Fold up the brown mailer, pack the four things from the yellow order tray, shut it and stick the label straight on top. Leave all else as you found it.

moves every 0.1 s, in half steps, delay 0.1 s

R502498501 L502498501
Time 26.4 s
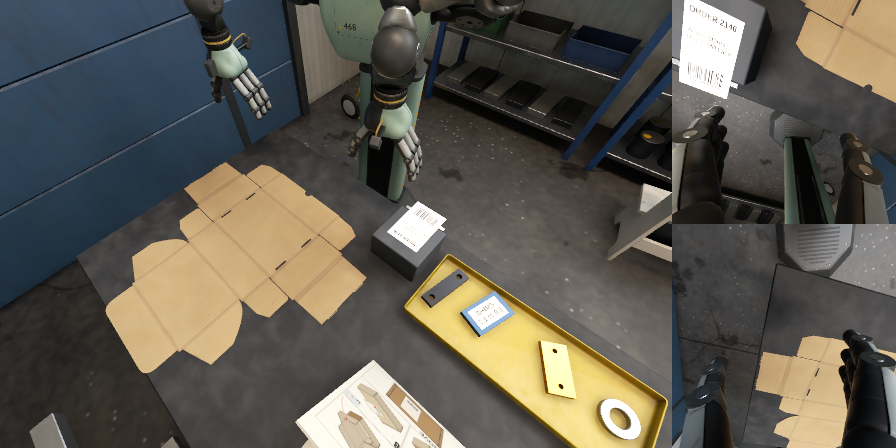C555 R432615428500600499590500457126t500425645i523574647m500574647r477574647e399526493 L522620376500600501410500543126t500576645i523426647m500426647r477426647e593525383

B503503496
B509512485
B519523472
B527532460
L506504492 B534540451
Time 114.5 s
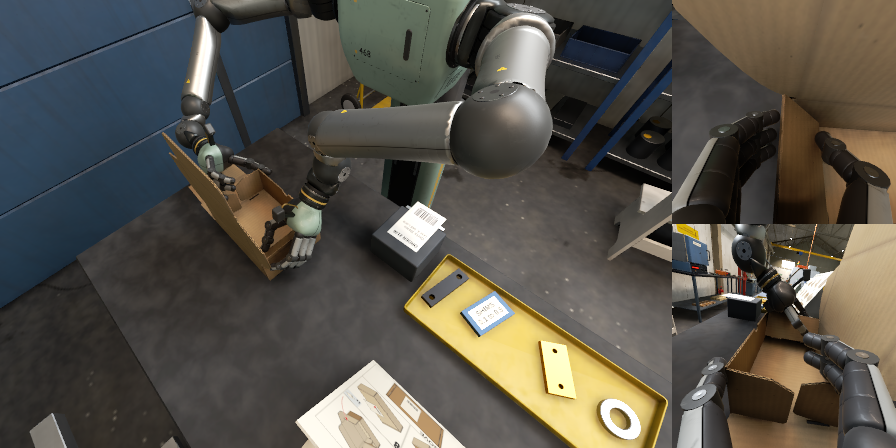C555 R435637379571508430433474430090t500423644i523530647m500531647r477552646e409588497 L463646330446567449431500572043t500545644i523487647m500485647r477485647e544557319

Li500501500m500505500r500506500
Li500500499m500505500r500506500
Li500503499m500501500r500501500
Lt500488500i500509497m500505498r500505497
Lt500476497i500514495m500510495r500511495
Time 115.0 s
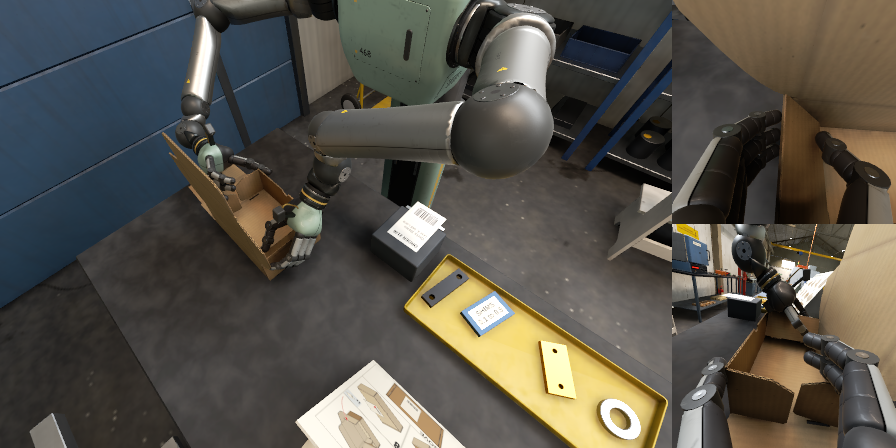C555 R435637379571508430433474430090t500423644i523530647m500531647r477552646e409588497 L463646329446567449431500572038t500546644i523489647m500489647r477490648e544557319

Lt500467493i500518492m500515492r500516492
L499500502500500500500t500474494m500515493r500516493
Lt500477493i500521492m500519493r500520492
L498498506r500520492
hold
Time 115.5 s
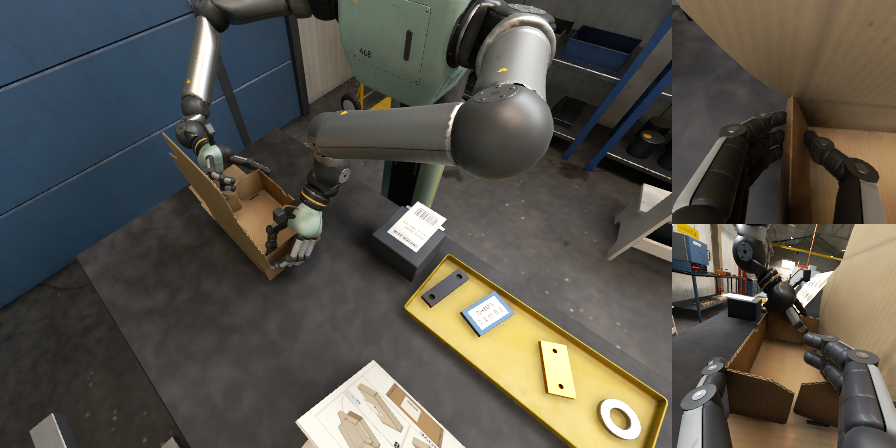C555 R435637379571508430433474430090t500423644i523530647m500531647r477552646e409588497 L464646329447567448430500572017t500530644i523496646m500496645r477496646e544557319

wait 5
L496500509
hold
L496502509
hold
hold
hold
L496504509
hold
hold
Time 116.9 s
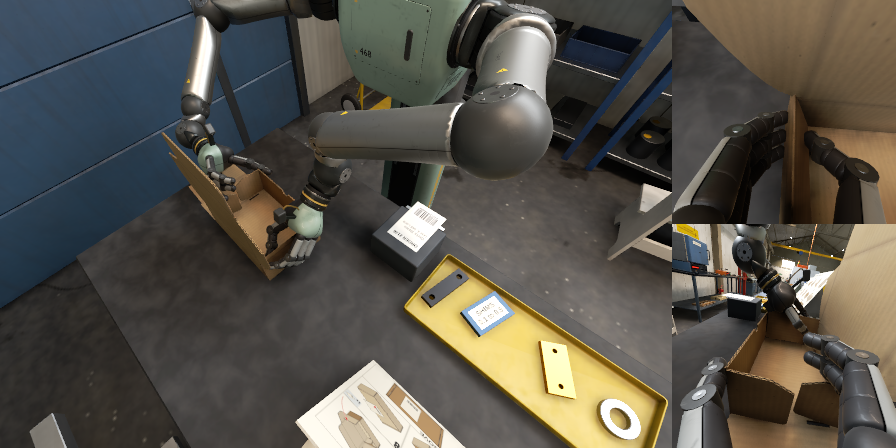C555 R435637379571508430433474430090t500423644i523530647m500531647r477552646e409588497 L464646328447567448430500571016t500531644i523497647m500497646r477497646e544557319

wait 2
L490504513t500487496i500510495m500509496r500510495
L488504516t500499500i500501500m500501500r500501500
R502518504 L488504516t500501500i500499500m500499500r500499500
L489504514
Lt500501500i500502499m500502499r500502499
Lt500502500i500503498m500503498r500503498
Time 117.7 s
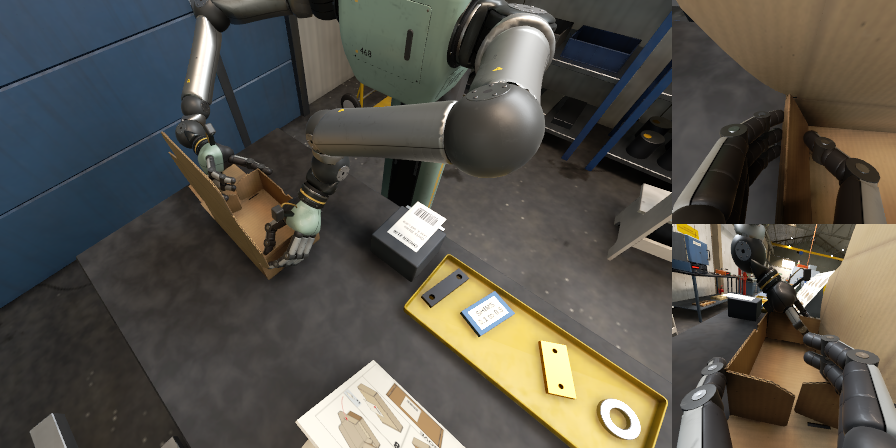C555 R435637379571509430433474430090t500422644i523530647m500531647r477552646e409588497 L463646330447567448430500571022t500532644i523492649m500491648r477491648e542557320

Li500504498r500504498
Lt500502500i500505498m500505498r500505498
Li500506497m500506497r500506497
Lt500497501i500508497m500505498
Lt500485497i500512495m500510496r500511496
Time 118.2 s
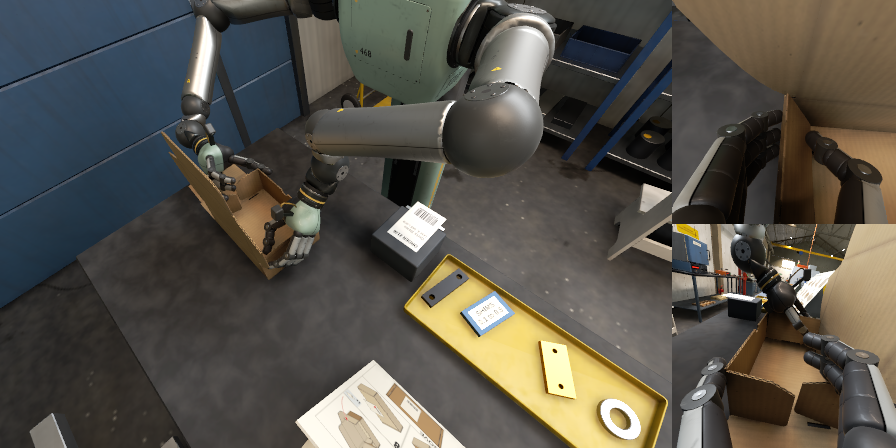C555 R435637379571508430433474430090t500422644i523530647m500531647r477552646e409588497 L462646330447567448430500572026t500534644i523491648m500490647r477490648e542557320

L496504505t500474492i500517492m500514493r500515493
L498504503t500473490i500519491m500517492r500518492
L499504504t500476491i500521490m500518492r500519491
L500502503i500520491r500518492
L500502503m500516493
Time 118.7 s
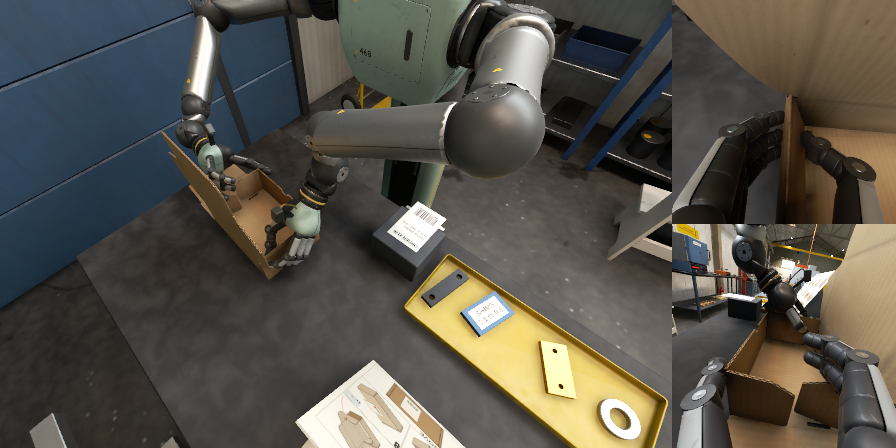C555 R435637379571508430433474430090t500422644i523530647m500531647r477552646e409588497 L462646329447567448430500571015t500526643i523494647m500493646r477493646e542557319

L502504504i500518492r500516493
L503504502i500517492
hold
hold
hold
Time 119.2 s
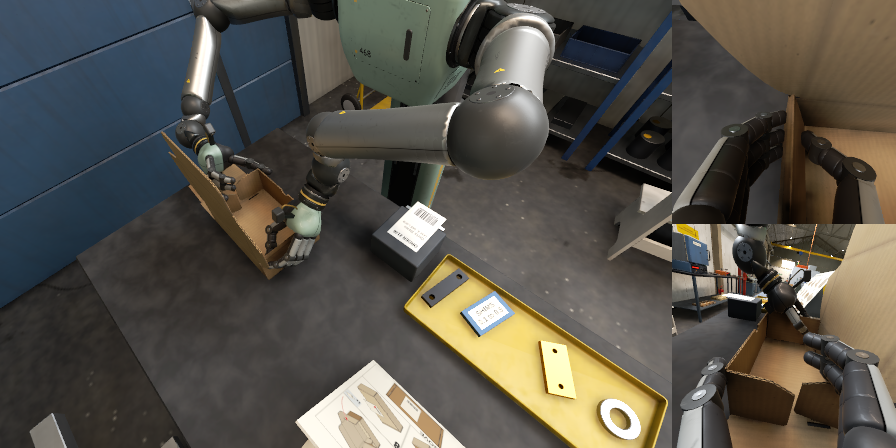C555 R435637379571508430433474430090t500423644i523530647m500531647r477552646e409588497 L463646329447567448430500572014t500527643i523495647m500495645r477495646e543558319

Lt500488502m500514494
Lt500489503
Lt500487502m500513494
Li500515493r500513494
Lt500485499
Lt500486499
